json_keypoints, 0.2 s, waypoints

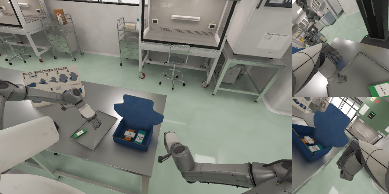R 525 -205 164, 24 9 -97, 90 35 26, 0, tips 23 48 87, 19 51 134, 7 47 81, -11 44 72. L 550 294 121, 6 -6 -100, 35 94 -4, 61, tips 12 -13 134, 25 -90 135, 6 -89 135, -11 -89 131. Base. Camera 83 -193 894, 72 19 -66, 28 -96 3
{"right": {"points": [496.1, -215.7, 280.1, 516.1, -208.2, 161.6, 534.1, -201.2, 166.7], "thumb": [22.5, 47.9, 86.9], "index": [18.8, 51.1, 134.3], "middle": [7.1, 47.2, 80.6], "ring": [-10.9, 43.5, 71.6]}, "left": {"points": [542.7, 301.9, 240.2, 564.1, 331.9, 119.1, 536.0, 256.4, 122.3], "thumb": [12.4, -12.7, 133.6], "index": [25.1, -89.6, 135.3], "middle": [6.4, -89.5, 135.3], "ring": [-11.2, -89.4, 131.4]}, "base": [0.0, 0.0, 0.000]}

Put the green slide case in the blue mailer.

{"right": {"points": [496.2, -215.5, 280.1, 516.2, -208.2, 161.6, 534.2, -201.2, 166.8], "thumb": [22.3, 48.3, 87.6], "index": [18.6, 51.8, 135.2], "middle": [7.4, 47.7, 80.0], "ring": [-11.0, 43.3, 72.0]}, "left": {"points": [531.2, 352.7, 237.4, 552.7, 379.9, 116.5, 521.6, 311.4, 119.0], "thumb": [12.4, -14.7, 133.6], "index": [25.1, -86.6, 135.3], "middle": [6.4, -86.5, 135.3], "ring": [-11.2, -87.4, 131.4]}}
